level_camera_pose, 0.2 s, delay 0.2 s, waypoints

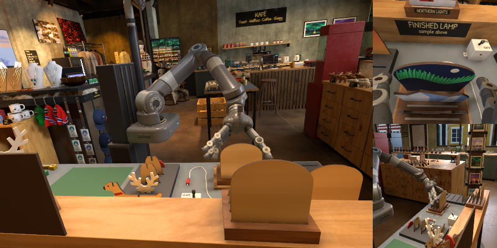R 162 338 619, -11 63 -77, -99 0 15, 152, tips 0 -93 176, 30 122 159, 0 90 178, -30 121 160. Base. Camera 454, -3 32 95, 100 8 0
R540585405489563423401500515152t500500500i500500500m500500500r500500500 B500500500

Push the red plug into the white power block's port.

Ri500502498r500503497
